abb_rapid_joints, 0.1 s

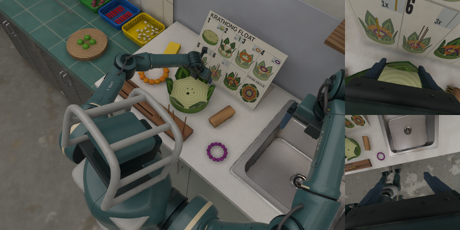R joints -12 146 39 72 -37 115 -159, 371 -305 1456, 0 0 -100, 0 -100 0, 110. L joints 87 26 -107 58 -98 54 -141, 677 211 975, 41 0 -91, 1 -100 0, 85. Torso joints 492. Base. Camera -86 -271 2109, 38 34 -86, 66 -75 0
T_ROB_R: MoveAbsJ [-11.8,146.3,38.9,72.4,-37.4,114.8,-158.7], vmax, fine, tool0;
T_ROB_R: g_MoveTo 110.0;
T_ROB_L: MoveAbsJ [87.3,25.5,-107.0,58.0,-97.8,53.9,-140.6], vmax, fine, tool0;
T_ROB_L: g_MoveTo 84.6;
Set_torso [492.4];
Set_base [0.0,0.0,0.0];

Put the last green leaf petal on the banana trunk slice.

T_ROB_R: MoveAbsJ [-11.9,146.4,38.9,72.3,-37.4,114.8,-158.7], vmax, fine, tool0;
T_ROB_L: MoveAbsJ [86.7,25.3,-107.1,57.6,-98.0,53.3,-140.6], vmax, fine, tool0;
T_ROB_L: g_MoveTo 75.3;
Set_base [0.0,0.1,0.0];
